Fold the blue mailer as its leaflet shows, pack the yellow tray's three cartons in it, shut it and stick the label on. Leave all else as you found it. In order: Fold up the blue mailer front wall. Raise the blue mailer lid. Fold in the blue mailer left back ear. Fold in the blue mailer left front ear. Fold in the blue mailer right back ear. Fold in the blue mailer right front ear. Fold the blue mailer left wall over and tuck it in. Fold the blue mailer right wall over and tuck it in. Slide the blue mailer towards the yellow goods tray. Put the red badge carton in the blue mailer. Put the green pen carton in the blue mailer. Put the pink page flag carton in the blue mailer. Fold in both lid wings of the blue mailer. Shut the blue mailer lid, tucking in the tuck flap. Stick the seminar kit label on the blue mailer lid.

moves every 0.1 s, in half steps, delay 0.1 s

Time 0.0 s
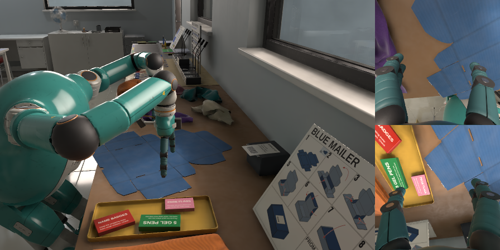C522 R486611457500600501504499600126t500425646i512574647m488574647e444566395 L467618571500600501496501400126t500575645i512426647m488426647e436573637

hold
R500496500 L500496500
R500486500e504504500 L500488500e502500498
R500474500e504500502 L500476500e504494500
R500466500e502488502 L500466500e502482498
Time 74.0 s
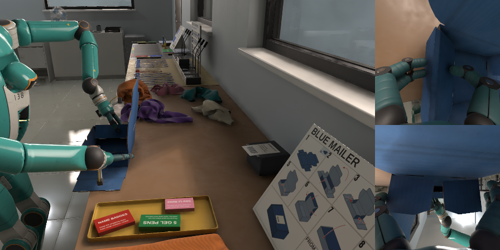C522 R426635498489550586402508482126t500401628i512595633m488596633e382575402 L429633557554580473509463408039t500529629i512475630m488473630e379534622

R497504504502498498500 L502522500557496486500m500503500
L502522500563496483500t500497500i500502500
L504516503555496482500t500497500
Rt500501501 L503510505532498486500t500496499i500503499m500502499
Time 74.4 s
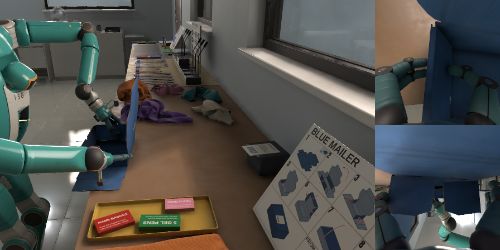C522 R426636498488549586402509482126t500402629i512596633m488597632e381576402 L429636557563578505509499400034t500527629i512476630m488475630e391537603

L503504507509500491500t500496499i500504499m500503499
L505498511489500494500t500496499i500505499m500503499
L505494511474500496500t500496499i500505499m500503500
L505494511468500497500t500495499i500505499m500504500
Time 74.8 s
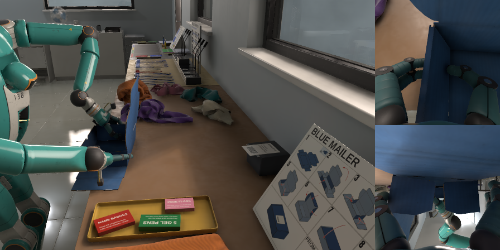C522 R426636498488549586402509482126t500403630i512596633m488597632e381576402 L431636559568573507509501400030t500525628i512478630m488477629e389538607

R500500500t500499500i500501500m500501500 L505496509470500498500t500495499i500505499m500505499
Ri500501499 L508498503472500496500t500494498m500505498
L507498497472500496500t500493498i500505499m500506498
L505500497474500498500t500493498m500507498
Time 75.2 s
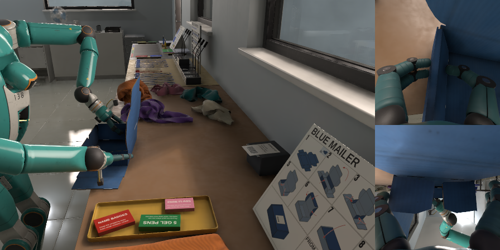C522 R426636498488549586402509482126t500402630i512597632m488598632e381576402 L432635560569572492509481402025t500522628i512482629m488479630e384539615

L502500498478500499500t500494498i500505499m500508498
Rt500501500 L500498500488500498500t500493497i500504498m500509497
Lt500493497i500504499m500510497
Lt500492496i500504498m500510496
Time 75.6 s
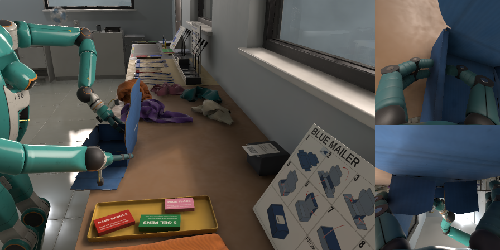C522 R426636498488549586402509482126t500402629i512597632m488598632e381576402 L432635560570569482509466406019t500519629i512487628m488480630e379542621

Lt500492496i500504499m500510497
Lt500491496i500505499m500511497
Lt500491496m500511496
R498500500 Lt500490495i500505498m500511495
